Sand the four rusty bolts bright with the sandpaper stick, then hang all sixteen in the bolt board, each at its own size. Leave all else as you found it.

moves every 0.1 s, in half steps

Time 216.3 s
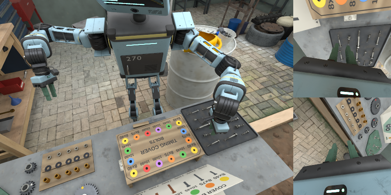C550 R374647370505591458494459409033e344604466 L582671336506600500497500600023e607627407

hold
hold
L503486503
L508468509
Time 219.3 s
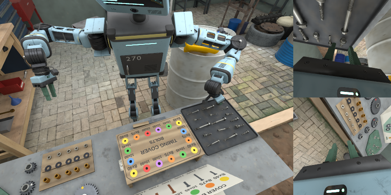C550 R374648371505591458494459409033e344604466 L620699405550585517467500594040e633624455

L507536504
L507536504500502500500
L507530504
L505522504
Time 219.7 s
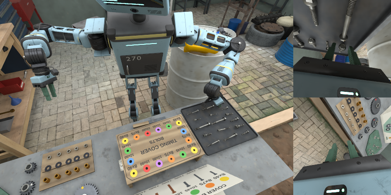C550 R374648371505591458494459409033e344604466 L622705406550585517467500595040e633627455

L502512501
L500506500
hold
hold
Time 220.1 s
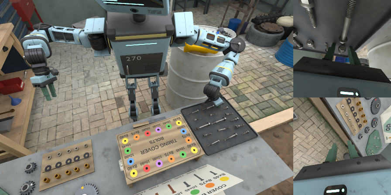C550 R374648371505591458494459409033e344604466 L622707406550585517468500595040e632627455

L500500500500500500460
hold
hold
hold
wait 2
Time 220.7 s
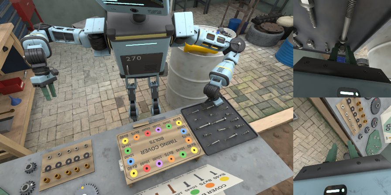C550 R374648371505591458494459409033e344604466 L622707406550585517468500595023e632627455

L501484498
L497466497
L490440491497498503500
L481420486496496507500
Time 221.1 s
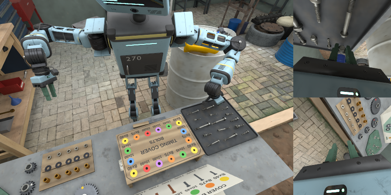C550 R374648370505591458494459409033e344604466 L621700405549586516467501594023e633625456

L467410476492494512500
L455412468489494518500e503472497
L445420459488492519500e499480481
L437428452488492519500
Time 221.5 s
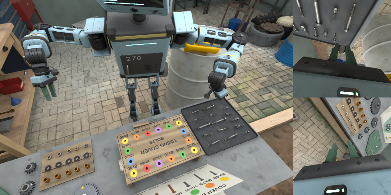C550 R374647371505591458494459409033e344604466 L612681399538592511462504593023e634619455

L430438446489492518500
L427444443487492517500
L421450442486494519500
L419456441486494519500
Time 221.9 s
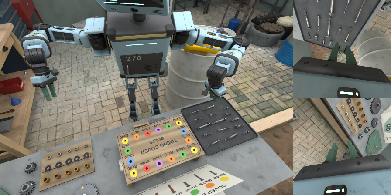C550 R374648370505591458494459409033e344604466 L598670388526596505457507590023e631620444

L418462439488492519500
L416464436488492519500e472502431
L415468436486492519500e468500432
L415472436487494517500e465504436
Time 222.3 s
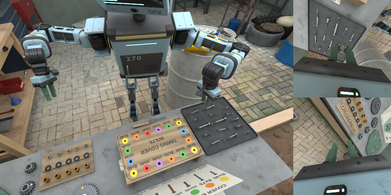C550 R374648370505591458494459409033e344604466 L578660373510599496451509586023e625621429

L413476435486494519500e460506436
L413480435486492519500
L413482435486492519500
L413482435486494519500
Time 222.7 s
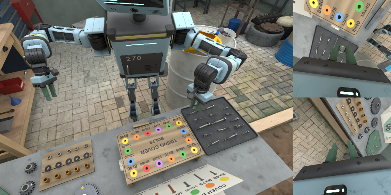C550 R374648370505591458494459409033e344604466 L559656359497599486445510583023e616623416

L413486435486494519500
L411490433486492519500
L411492433486492519500
L411492435486492519500
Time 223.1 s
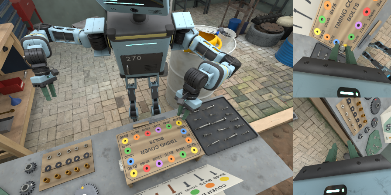C550 R374648371505591458494459409033e344604466 L539653344484596477439509579023e604625404

L411494435484492518500
L411498433484494518500
L411500433486494519500
L413502433486492519500
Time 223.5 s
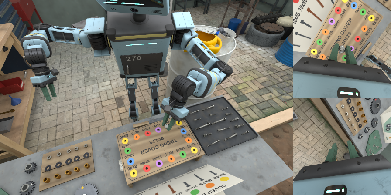C550 R374648371505591458494459409033e344604466 L520652330473590466434508575023e591627396

L413504433486492519500
L413508435486492519500
L413510435486492519500
L415514434484492518500
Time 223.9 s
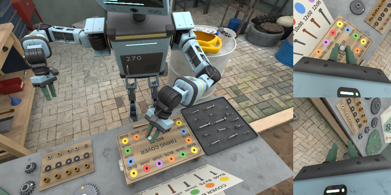C550 R374648371505591458494459409033e344604466 L501653315463582456429505570023e576630390

L417520434484494518500
L418528439486494519500
L430536446487492517500
L446540457487492517500
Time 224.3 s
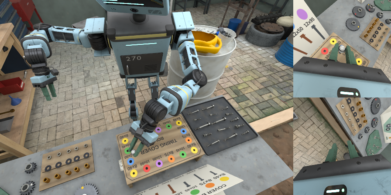C550 R374648370505591458494459409033e344604466 L485658303455573448425502567023e559634388

L468536474490494514500
L487526488493496508500
L499514496
hold
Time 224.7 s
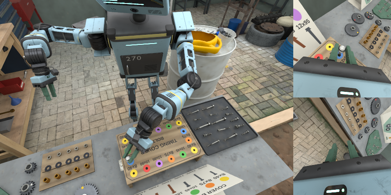C550 R374648370505591458494459409033e344604466 L479664298452565442423499563023e555638389

hold
hold
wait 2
L504502507498500501500
L506504514496500501500
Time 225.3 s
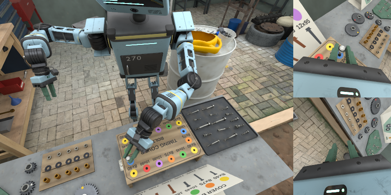C550 R374648370505591458494459409033e344604466 L479665299452565441423500563023e556638389

L505508510
L501510502
L500514500
L498520499
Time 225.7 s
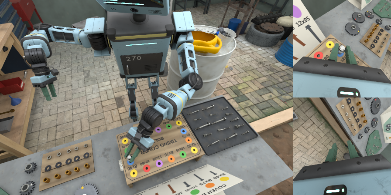C550 R374647371505591458494459409033e344604466 L480667300452564440423501563023e558640390

L498534499
L500548500
L500546500
L500532500
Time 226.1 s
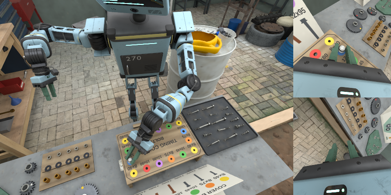C550 R374648371505591458494459409033e344604466 L480675300452564440423500563023e556644392

L499518502
hold
hold
hold
L500500500500500500512
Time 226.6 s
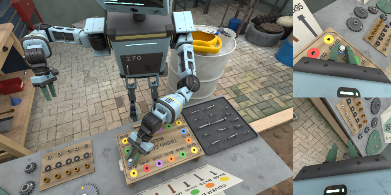C550 R374648371505591458494459409033e344604466 L480678300452564440423501563023e556645392

hold
hold
hold
L500498500
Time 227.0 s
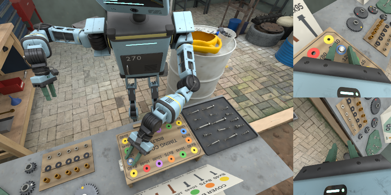C550 R374648371505591458494459409033e344604466 L480678300452564440423501563035e556645392

L504486501
L512470503
L535454510503502497500
L558446521504504493500
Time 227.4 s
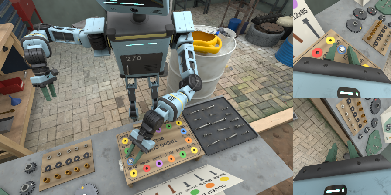C550 R374648371505591458494459409033e344604466 L483672301452565441423501564035e560643391

L579452529508506486500
L592466535514508479497
L597474541515510477500
L598482543515512475500
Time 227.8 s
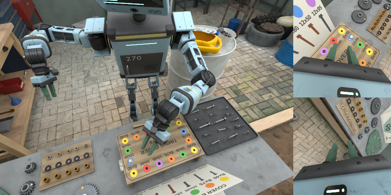C550 R374648371505591458494459409033e344604466 L501663309458575449427506568032e576637393

L602488544517512476500
L602492544517510476500
L602496544517510476500
L603500547516512473500
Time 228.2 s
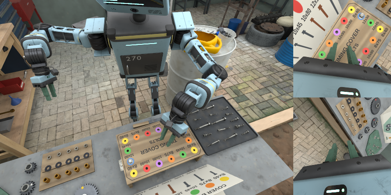C550 R374648371505591458494459409033e344604466 L523661318469587461434510575032e590631396

L603502549516512473500
L603504549517510476500
L600508550517510476500
L599512552515510475500
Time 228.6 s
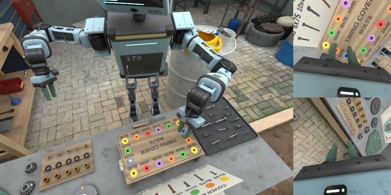C550 R374648371505591458494459409033e344604466 L545662329484595474442512581032e601627402

L598512551515510475500
L597514553517510476500
L596520557517512476500
L595524559515512475500
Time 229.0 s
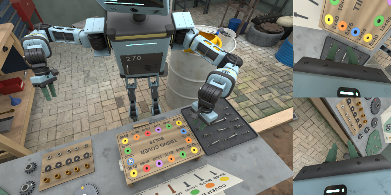C550 R374648371505591458494459409033e344604466 L566666341500599486452512587032e611625411

L592526558515510475500
L588530561515510475500
L584534564515510475500
L579538565515510475500
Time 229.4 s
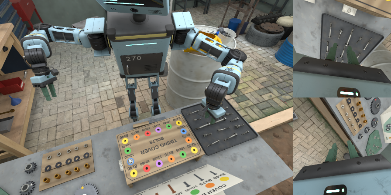C550 R374648371505591458494459409033e344604466 L585672354517598496461511591032e619624420

L572546567515510475500
L563552568515510475500
L552558571515510475500
L540564572515510475500
